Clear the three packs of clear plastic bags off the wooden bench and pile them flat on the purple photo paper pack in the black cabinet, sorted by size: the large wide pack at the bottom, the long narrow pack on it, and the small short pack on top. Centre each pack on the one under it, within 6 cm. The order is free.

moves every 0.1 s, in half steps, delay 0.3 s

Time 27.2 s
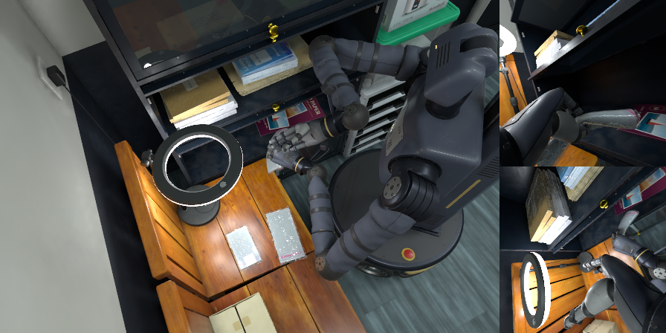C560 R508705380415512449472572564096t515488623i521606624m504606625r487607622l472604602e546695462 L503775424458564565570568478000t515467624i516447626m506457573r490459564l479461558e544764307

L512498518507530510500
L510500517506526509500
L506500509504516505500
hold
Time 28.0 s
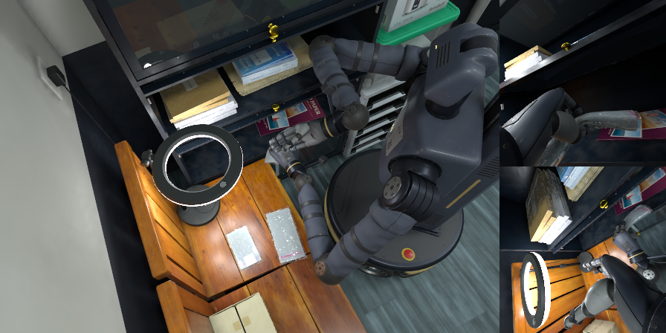C560 R508705380415512449472572564096t515488623i521606624m504606625r487607622l472604602e546695462 L508775431476555580551578462000t515467624i516447626m506457573r490459564l479461558e543762304

hold
hold
hold
hold
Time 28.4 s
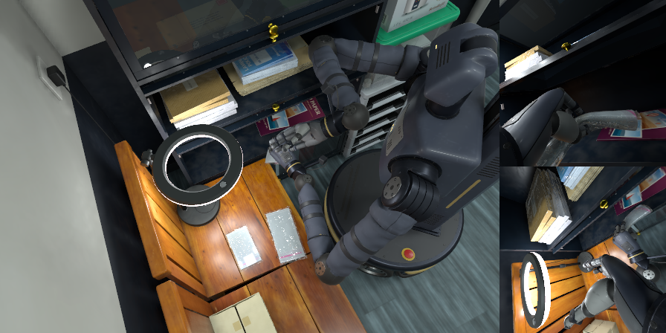C560 R508705380415512449472572564096t515488623i521606624m504606625r487607622l472604602e546695462 L508775431476554580551578462000t515467624i516447626m506457573r490459564l479461558e543762304

hold
hold
hold
hold
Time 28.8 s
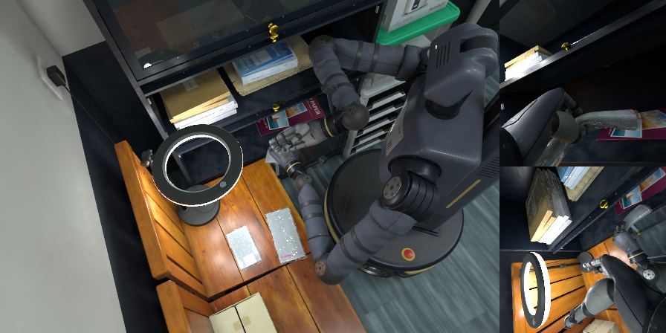C560 R508705380415512449472572564096t515488623i521606624m504606625r487607622l472604602e546695462 L508775431476554580551578462000t515467624i516447626m506457573r490459564l479461558e543762304

hold
hold
hold
hold
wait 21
